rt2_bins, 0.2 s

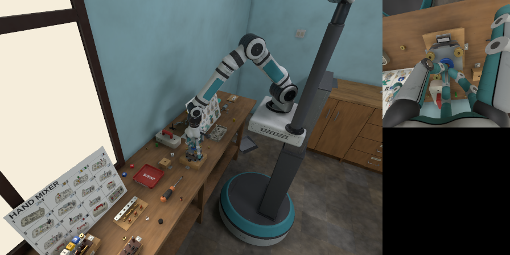R 425 366 133, 0 0 -100, 88 47 0, 3, tips 0 -9 142, 110 -36 131, 6 8 143, -6 8 142, -110 -36 132. Base. Camera -26 1172 958, 40 -69 -60, -86 -51 2

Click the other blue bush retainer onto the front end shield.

0 128 128 124 128 128 128 255 128 124 131 125 129 130 130 131 130 125 131 131 130 129 130 128 128 128
